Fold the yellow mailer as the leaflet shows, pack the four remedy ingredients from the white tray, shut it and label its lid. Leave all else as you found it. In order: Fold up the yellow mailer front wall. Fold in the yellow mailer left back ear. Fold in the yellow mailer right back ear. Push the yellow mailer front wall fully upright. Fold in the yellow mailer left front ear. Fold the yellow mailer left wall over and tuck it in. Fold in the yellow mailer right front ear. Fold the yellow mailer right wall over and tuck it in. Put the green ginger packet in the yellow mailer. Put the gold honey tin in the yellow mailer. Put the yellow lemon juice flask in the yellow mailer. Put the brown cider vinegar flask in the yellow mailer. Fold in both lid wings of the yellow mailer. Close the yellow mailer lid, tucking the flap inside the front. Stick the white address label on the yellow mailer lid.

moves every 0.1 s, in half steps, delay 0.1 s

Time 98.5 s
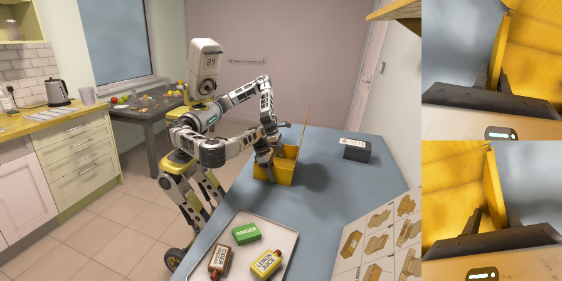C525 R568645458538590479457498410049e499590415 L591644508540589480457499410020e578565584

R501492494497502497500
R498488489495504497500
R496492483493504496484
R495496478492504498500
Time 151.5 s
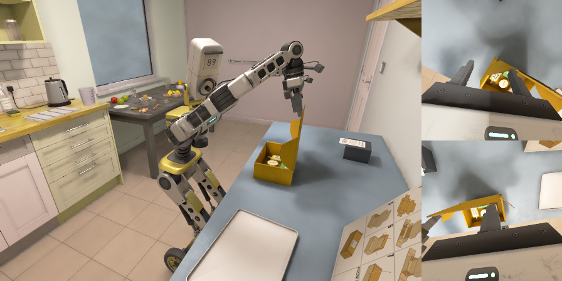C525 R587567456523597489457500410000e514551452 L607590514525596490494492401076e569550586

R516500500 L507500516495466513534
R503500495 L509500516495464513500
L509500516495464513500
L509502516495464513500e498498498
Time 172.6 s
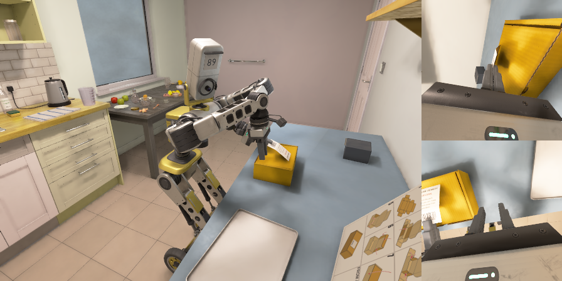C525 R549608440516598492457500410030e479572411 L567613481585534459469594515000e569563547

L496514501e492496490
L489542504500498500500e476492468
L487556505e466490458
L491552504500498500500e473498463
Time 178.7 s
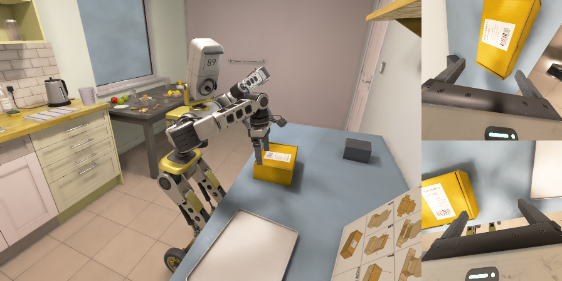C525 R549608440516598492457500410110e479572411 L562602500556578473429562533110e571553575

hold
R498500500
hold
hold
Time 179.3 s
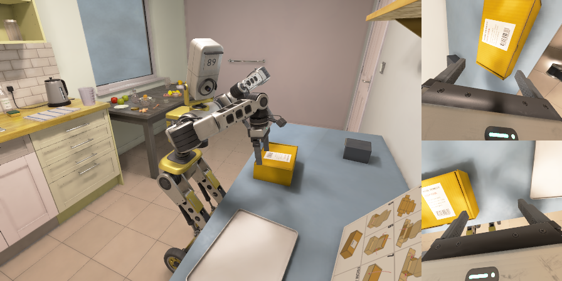C525 R548608440516598492457500410110e479572411 L562602500556578474429562533110e571553575

done
